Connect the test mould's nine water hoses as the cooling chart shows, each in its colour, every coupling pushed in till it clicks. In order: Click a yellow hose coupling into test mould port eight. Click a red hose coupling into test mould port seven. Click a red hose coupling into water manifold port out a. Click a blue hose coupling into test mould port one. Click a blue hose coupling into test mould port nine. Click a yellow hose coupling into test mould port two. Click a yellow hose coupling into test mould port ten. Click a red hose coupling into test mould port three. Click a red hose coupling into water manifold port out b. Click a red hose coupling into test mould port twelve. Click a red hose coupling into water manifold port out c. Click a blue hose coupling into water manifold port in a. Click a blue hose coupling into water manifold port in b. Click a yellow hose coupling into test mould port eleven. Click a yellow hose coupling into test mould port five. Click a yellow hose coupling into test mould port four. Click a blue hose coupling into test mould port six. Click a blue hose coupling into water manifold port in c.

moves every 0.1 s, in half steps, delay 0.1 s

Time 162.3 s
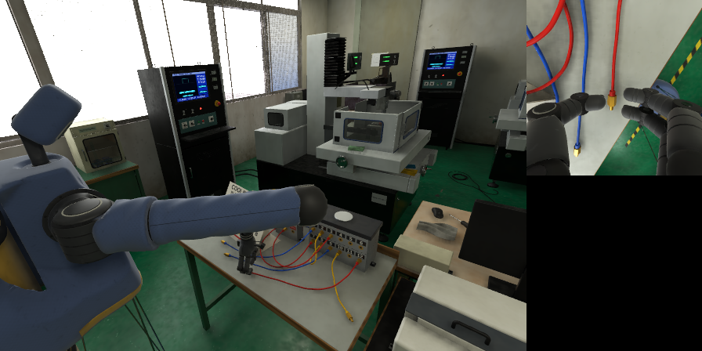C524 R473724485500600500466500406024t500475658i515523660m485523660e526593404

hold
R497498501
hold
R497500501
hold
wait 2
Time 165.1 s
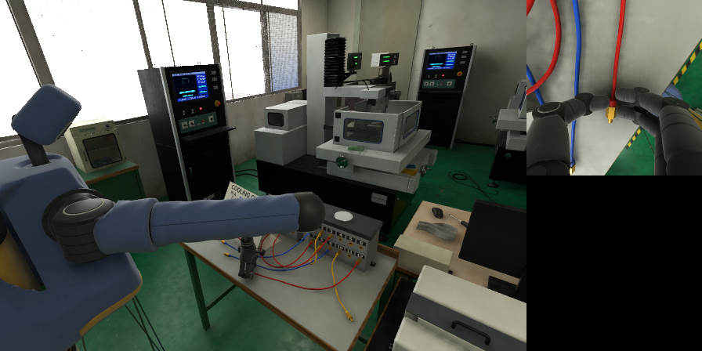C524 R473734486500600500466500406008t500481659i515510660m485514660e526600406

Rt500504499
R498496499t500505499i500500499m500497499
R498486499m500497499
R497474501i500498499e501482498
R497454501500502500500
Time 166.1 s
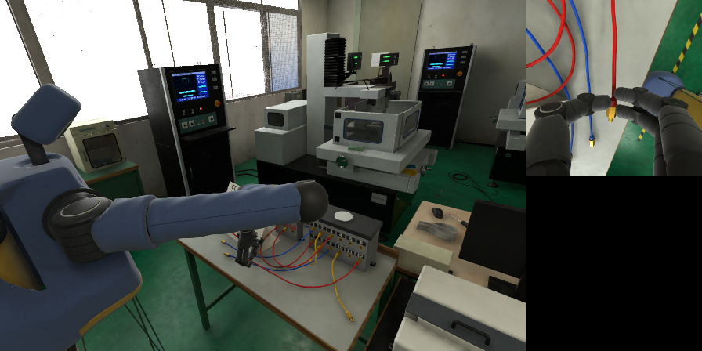C524 R474713486499600500447499415004t500484658i515509660m485513660e527589402

R551430493497564505500i500496498e503442453
R574458498497566505500t500507497i500496498m500493497e503456448
R583484510497568505500i500495498e502488462
R579492531499566506500t500508496m500492496e502504480
R572498548499566506500i500494497m500491496
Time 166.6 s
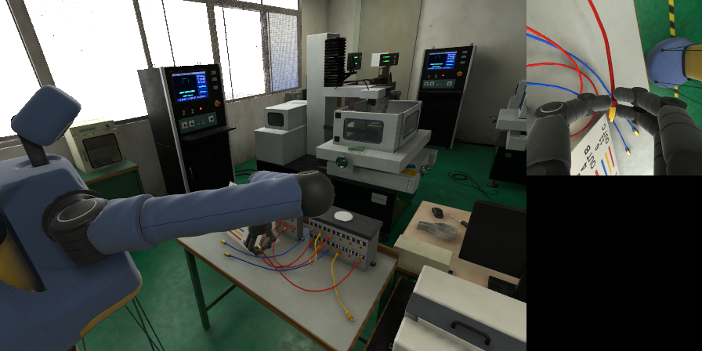C524 R490700487494600500409494459003t500485659i515508660m485513661e527577391

R565498558500566504500t500509495
R561496562501566503500i500494496m500490495
R559496566502566504500
R560498571503566502500t500510494i500493496m500489494e498518531
R558508574503564502500e498520538
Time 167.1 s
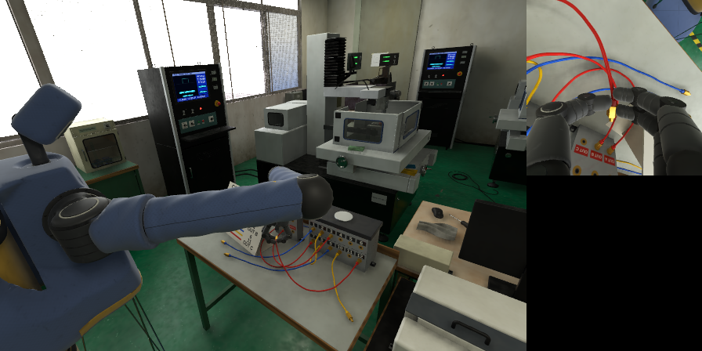C524 R508700503490599505402489519003t500485659i515507659m485513661e527581395

R549520581503562502500t500511493i500493496m500488494e493532550
R537538585504556500500e493540559
R521554585504544500500t500512493i500492496m500487494
R509558582504530498500
R501560568504516498500t500513492i500492495m500486493
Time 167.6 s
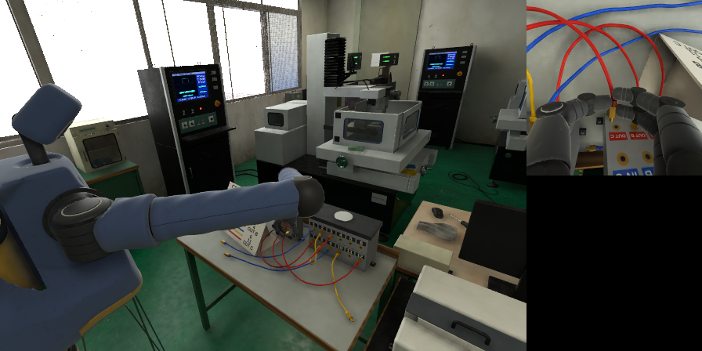C524 R519708522491599512421486560002t500485659i515506659m485513661e525589409

R501550557t500514491i500491494
R505534538
R507520523t500515491i500490494m500485492
R505508510
hold
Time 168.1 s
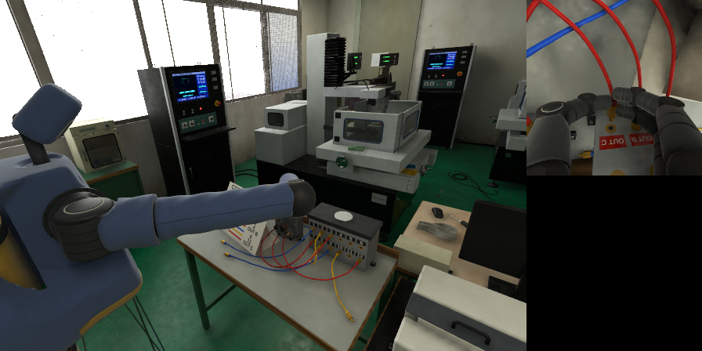C524 R521720536492599513426485566001t500485659i515505659m485513662e522597422

hold
hold
hold
R499496502
R501496505498496499500
R505496508499494497500
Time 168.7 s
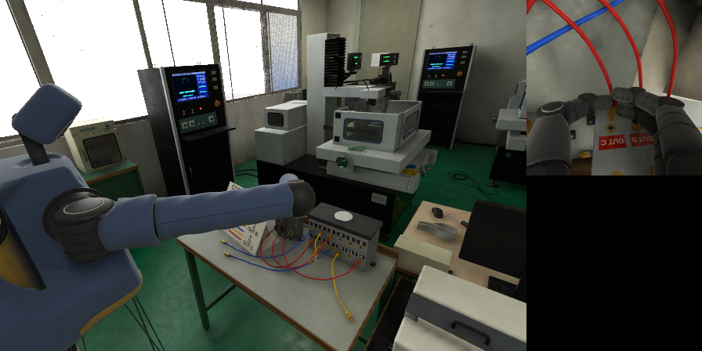C524 R521720536493599514426485565001t500485659i515505660m485513662e521598423

R505496508
R504496505500496500500
R503496507500498500500
R503496507
R503496507
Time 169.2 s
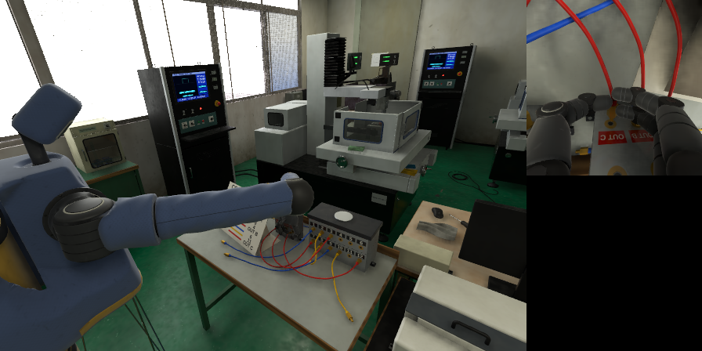C524 R523720538493599513423486562001t500485659i515505660m485513662e521597425

R503496507
R503498507
R505498508
R505496508
R505496510501500498500
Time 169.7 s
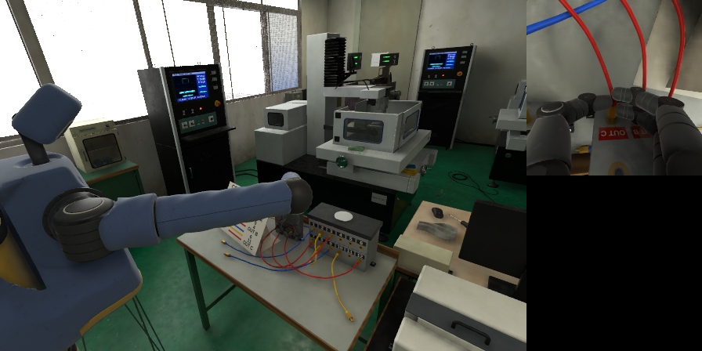C524 R525721540493599513423486563001t500485659i515505660m485513662e520598427

R507498511502500497500
R507498511506500494500
R508496514e499498506
R510496515
R512494519
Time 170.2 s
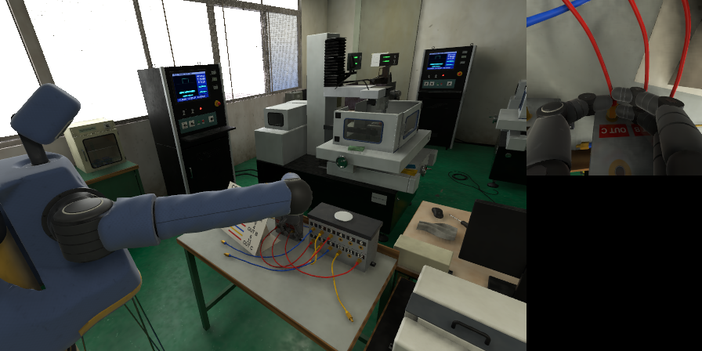C524 R526721541495599515423487562001t500485659i515505660m485513661e520598427

R514496520
R514496520
R497498501
R497496501
hold
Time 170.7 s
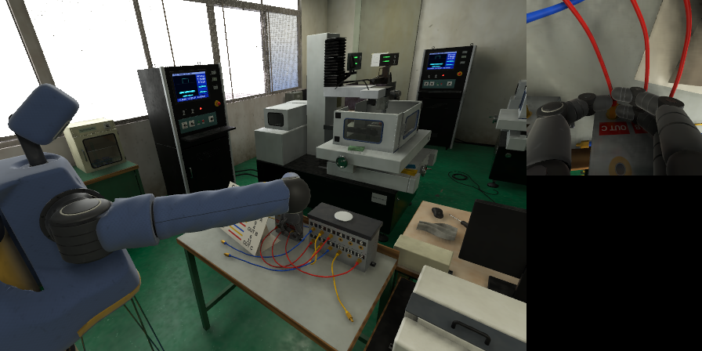C524 R526721542496599516423487563001t500486659i515505660m485513662e520598428

hold
R498496503500500500500
hold
R496496502
R495496501
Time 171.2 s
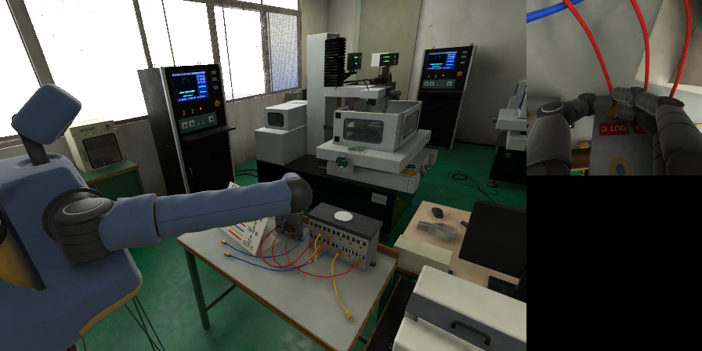C524 R526721542495599515423487563001t500486659i515505660m485513662e520597427

R494496499t500516490m500484491
hold
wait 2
Rm500485492
Rt500509494i500498496m500491494
Rt500498498i500510499m500502497
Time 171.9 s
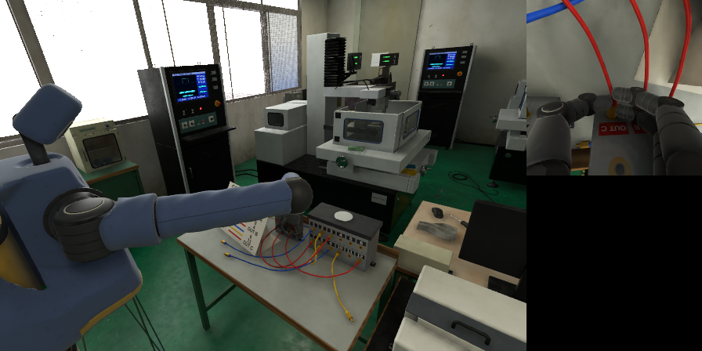C524 R526721542495599515423487563001t500486659i515505660m485513662e520597427

Rt500491500i500517500m500509498
R494496499t500489501i500516501m500511499
Rt500491500
Rt500497500i500504501m500504501
hold
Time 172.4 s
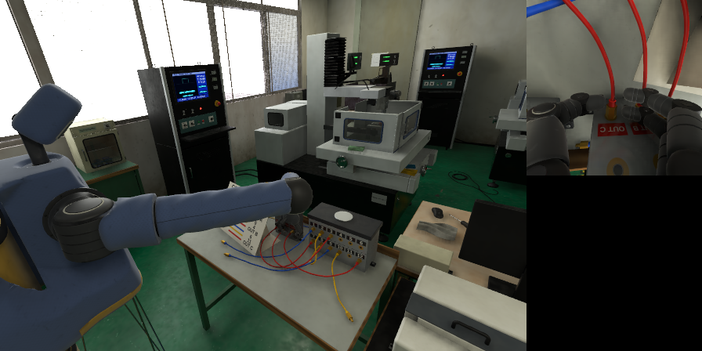C524 R526721542495599515423487562025t500475659i515523660m485523660e520597427

R497498498
R490496489
R482494480
R478484463
R477474449
R483454431500498500500
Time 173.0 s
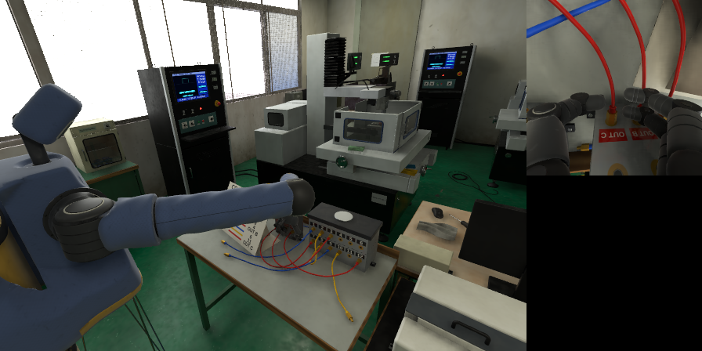C524 R523720537495599515423487563025t500475659i515523660m485524660e522597422

R483440420500492500500e520462424
R473442414498484499500
R454458414496476500500
R432480419495468501500
R418494427496464500500
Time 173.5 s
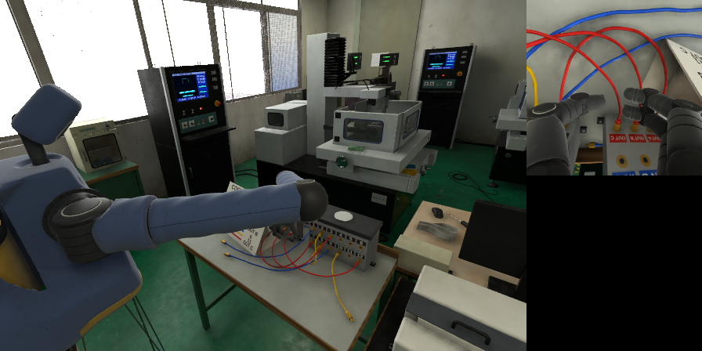C524 R516708517495599515417488554025t500475659i515523660m485524660e527589402

R411506430496462500500
R408508435494458499500e503492483
R402510446494456499500e499492502
R393510464494454499500e501498522
R391514491495452497500e494506552
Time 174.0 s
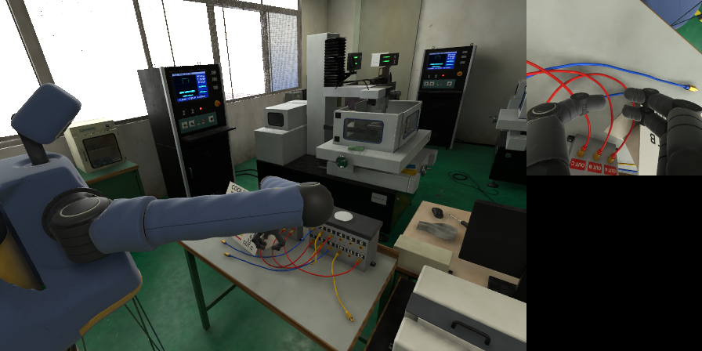C524 R494709499493599509403491522025t500475659i515523660m485524660e528586394

R393510522495452497500e492502584
R398512549495452497500
R409508566498452496500
R415510575498454496500e469500621
R417508576498454496500
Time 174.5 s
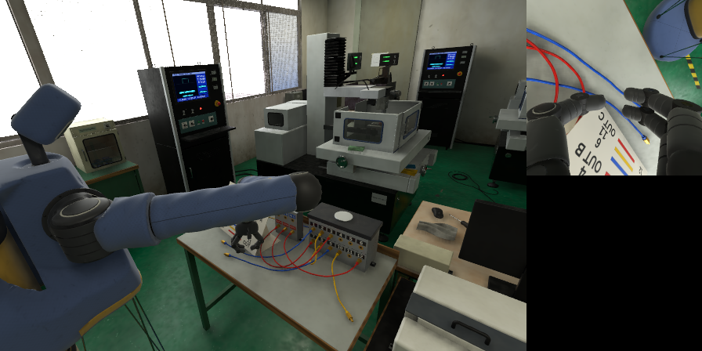C524 R468713505494600503402495479025t500475659i515523660m485524660e523588417

R418506579500456496500
R417508576500458496500
R419508577500460496500e448500611
R418508579500464496500
R418508579502468497500
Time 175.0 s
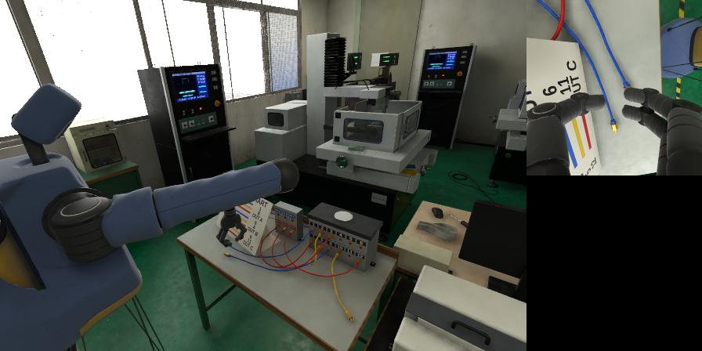C524 R447716526497600500418498443025t500475659i515523660m485524660e511587449

R420512575502472497500
R428518569502478497500
R439526559501486498500e448522564
R460530536503494499500e467522543
R481528516
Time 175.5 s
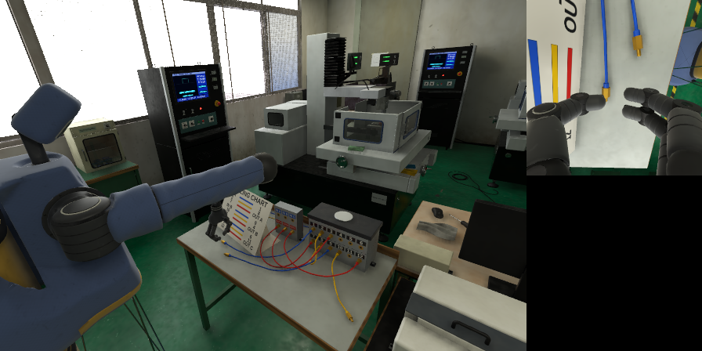C524 R428720545500600499433499426025t500475659i515523660m485524660e494591473

R493514503
hold
hold
hold
hold
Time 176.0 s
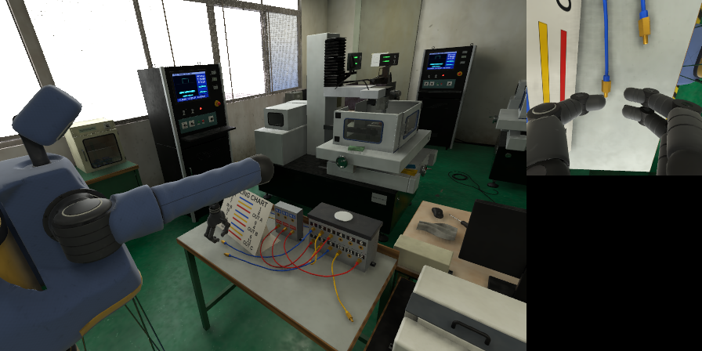C524 R426724547500600501434501425025t500475659i515523660m485524660e492593475

hold
hold
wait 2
R497498498
hold
hold
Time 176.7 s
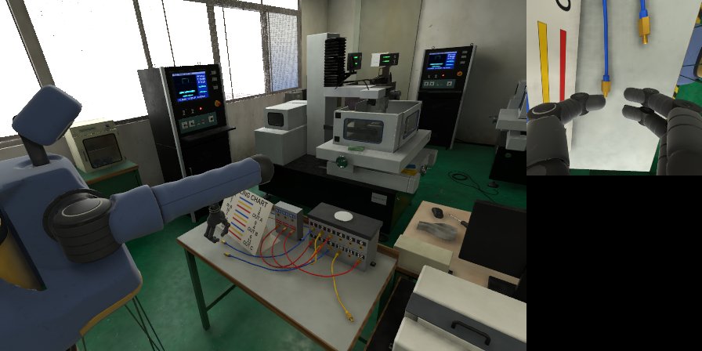C524 R426724547500600501434501425025t500475659i515523660m485524660e492593475

R501498498
R510502495
R520510491
R529524487
R532534486
